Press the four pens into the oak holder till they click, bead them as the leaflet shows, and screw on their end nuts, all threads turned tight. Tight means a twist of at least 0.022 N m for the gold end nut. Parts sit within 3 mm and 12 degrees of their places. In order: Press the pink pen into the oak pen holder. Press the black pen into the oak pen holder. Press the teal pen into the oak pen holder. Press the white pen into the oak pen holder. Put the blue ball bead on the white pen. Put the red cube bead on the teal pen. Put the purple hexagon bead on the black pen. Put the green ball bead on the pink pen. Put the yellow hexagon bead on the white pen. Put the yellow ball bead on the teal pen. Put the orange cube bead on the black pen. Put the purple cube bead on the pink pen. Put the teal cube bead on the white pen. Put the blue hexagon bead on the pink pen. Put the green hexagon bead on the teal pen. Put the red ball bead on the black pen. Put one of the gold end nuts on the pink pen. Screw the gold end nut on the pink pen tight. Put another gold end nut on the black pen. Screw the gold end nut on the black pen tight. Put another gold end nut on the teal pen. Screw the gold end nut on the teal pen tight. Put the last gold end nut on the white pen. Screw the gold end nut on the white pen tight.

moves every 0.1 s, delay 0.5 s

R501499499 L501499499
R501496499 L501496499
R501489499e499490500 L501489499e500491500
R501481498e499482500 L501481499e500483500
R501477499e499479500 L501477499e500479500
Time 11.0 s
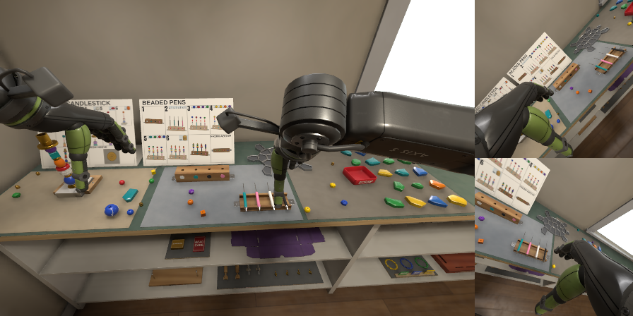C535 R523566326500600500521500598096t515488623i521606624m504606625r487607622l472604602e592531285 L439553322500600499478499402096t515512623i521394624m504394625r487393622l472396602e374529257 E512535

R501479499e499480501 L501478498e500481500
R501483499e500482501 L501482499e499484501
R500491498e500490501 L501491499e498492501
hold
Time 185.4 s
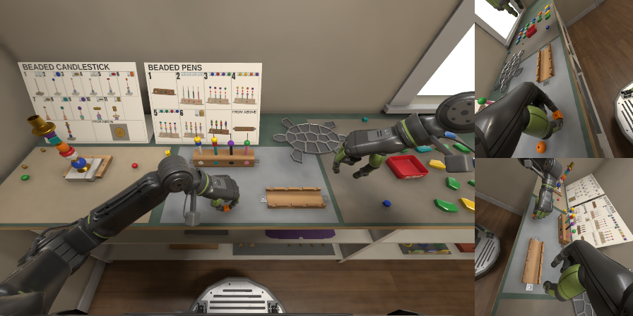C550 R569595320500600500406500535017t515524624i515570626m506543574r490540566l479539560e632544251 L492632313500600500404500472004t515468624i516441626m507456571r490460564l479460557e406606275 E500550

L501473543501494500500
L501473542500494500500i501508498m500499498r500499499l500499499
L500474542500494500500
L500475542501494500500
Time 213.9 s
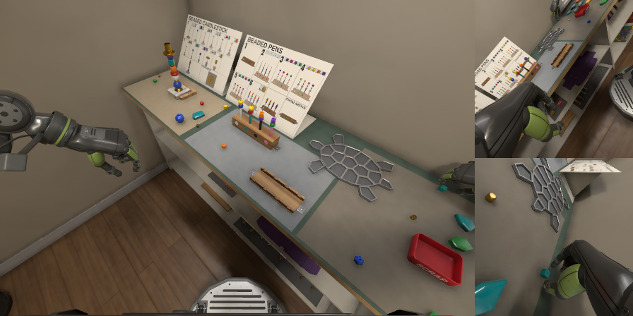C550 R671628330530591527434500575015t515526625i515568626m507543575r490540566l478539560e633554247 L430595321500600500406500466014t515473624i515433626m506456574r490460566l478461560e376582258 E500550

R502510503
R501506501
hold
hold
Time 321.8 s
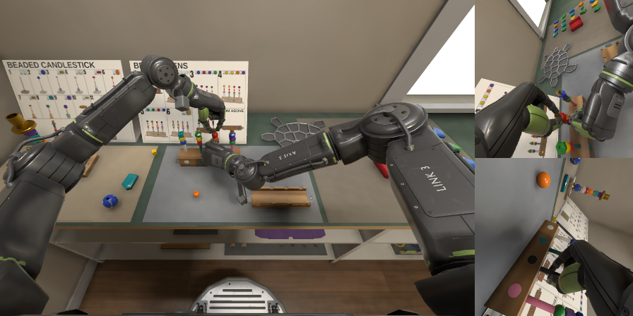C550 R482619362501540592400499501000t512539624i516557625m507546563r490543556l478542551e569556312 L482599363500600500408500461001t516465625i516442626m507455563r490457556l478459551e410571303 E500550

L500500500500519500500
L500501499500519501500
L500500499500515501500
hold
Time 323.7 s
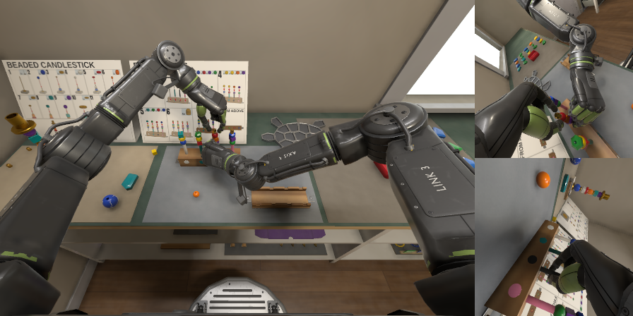C550 R482619362501540592400499501000t512539624i516557625m507546563r490543556l478542551e569556312 L482599363500600500402500521010t515471624i515436625m507455565r490458558l478460552e423567309 E500550

L500499499501451499500m500499502r500500501
L501499499500451499500r500500501l501500502
R500504498 L501499499500451499500
L501500500500451499500
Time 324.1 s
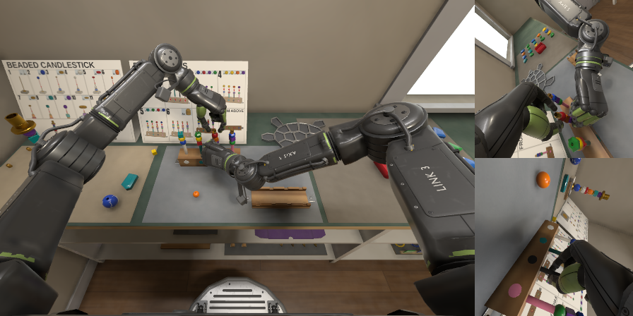C550 R482619362501540592400499501000t512539624i516557625m507546563r490543556l478542551e569556312 L482599363499600500400499499009t515471624i515435626m506457571r490460563l479461556e418569307 E500550

L501499500500451499500
L500499500500451500500
L500498500500450500500
Rt504529486i506471485 L500499500500450500500
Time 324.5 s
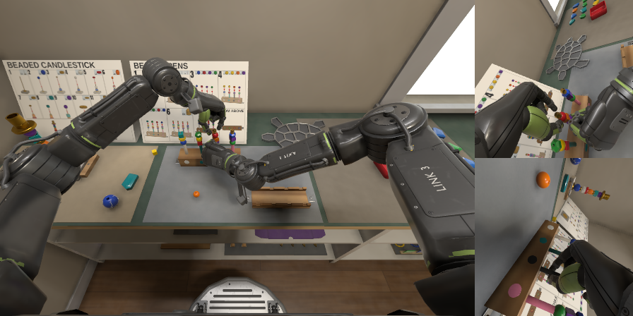C550 R482619362501540592400499501000t512539624i516557625m507546563r490543556l478542551e569556312 L482599363499600500427500432009t515470624i515435626m507457574r490460566l478461558e408571302 E500550

L500499499500452500500e541498513
L501499499500455500500e535483514
L500499499500462501500e524464514
L499498499500479501500
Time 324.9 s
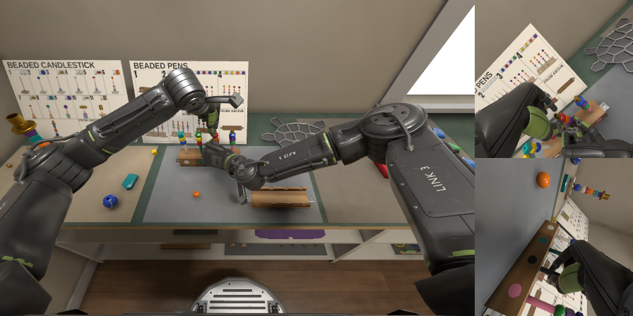C550 R482619362501540592400499501000t512539624i516557625m507546563r490543556l478542551e569556312 L482599363500600500492500400010t515470624i515435626m507456574r490460566l479461559e414572305 E500550

L498498500500493500500e504489503
L499500499
hold
hold
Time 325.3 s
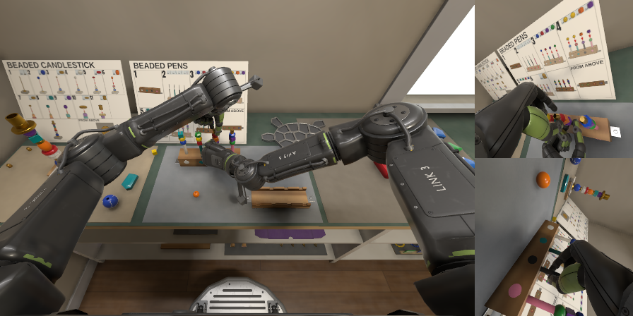C550 R482619362501540592400499501000t511539624i516557625m507546563r490543556l478542551e569556312 L482599363501600500560500420010t515470624i515435626m507456574r490460566l479461559e430570310 E500550

hold
L501499498
L503499495499500500500e502496501
L506499493e501492501
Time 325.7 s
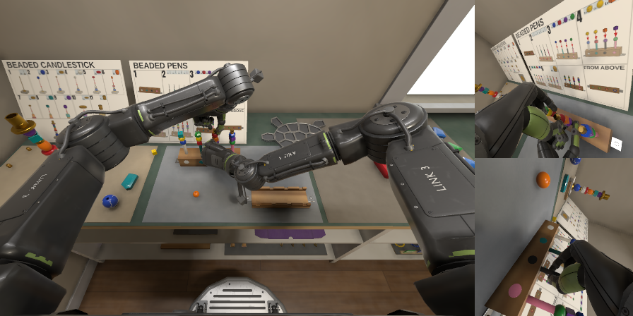C550 R482618362501540592400499501000t511539624i516557625m507546563r490543556l478542551e569556312 L482599363500600501574501433010t515470624i515435626m507456574r490460566l479461559e433562312 E500550

L508499496e505491502
L510499499e508493502
L511499498i501504499e509493502
L511499493e506494501
L507499486i501506499e501492501
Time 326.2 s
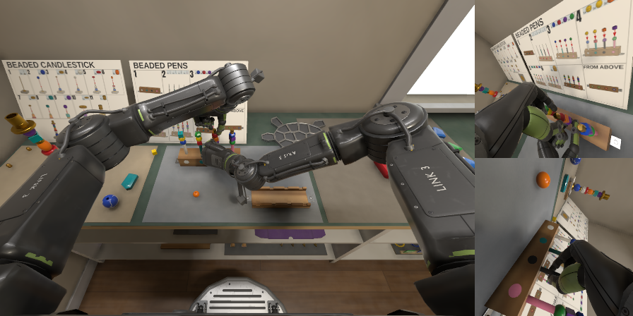C550 R482619362501540592400499501000t511539624i516557625m507546563r490543556l478542551e569556312 L483599362500600500574500433010t515470624i515435626m507456574r490460566l479461559e433562312 E500550

L499500483i500505499e493491500
L489499488i499502500e486489499
L484499496i499499500e483488498
R500505498 L487500505e490487499
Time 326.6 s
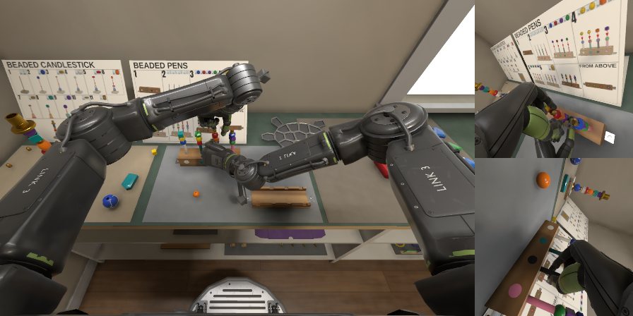C550 R482619362501540592400499501000t511539624i516557625m507546563r490543556l478542551e569556312 L487599361500600500574500433012t515470624i515432626m507456575r490460566l479461559e436558313 E500550

L493499511e497486500
R500504498 L498499512i500499500e502490501
L503499510e507492501
L508499507e509492501
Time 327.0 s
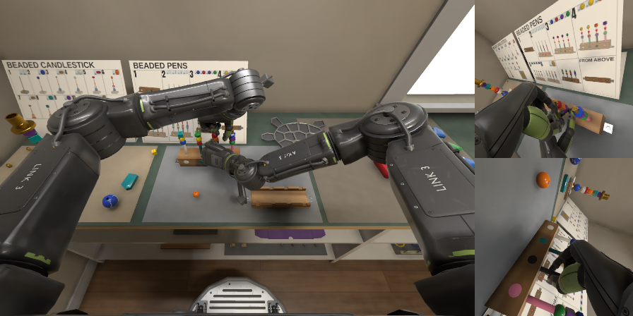C550 R482618362501540592400499501000t511539624i516557625m507546563r490543556l478542551e569556312 L487599356500600500574500433008t515470624i515438625m507456574r490460566l479461559e433554313 E500550

L511499502e510492501
L511499497e510493501
L509499493e505494500
L504499488i500505499e501495500
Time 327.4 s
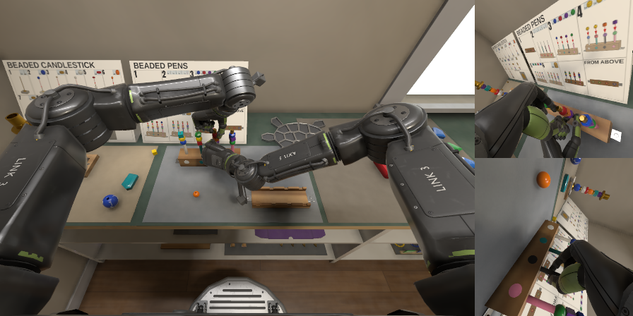C550 R482619362501540592400499501000t511539624i516557625m507546563r490543556l478542551e569556312 L483599359500600499574500433009t515470624i515435625m507456575r490460566l479461559e431549313 E500550

L498499486i500505499e496493499
L490500489500500500500e490493498
L487500495e490494498
L488499503i499498501e492493498
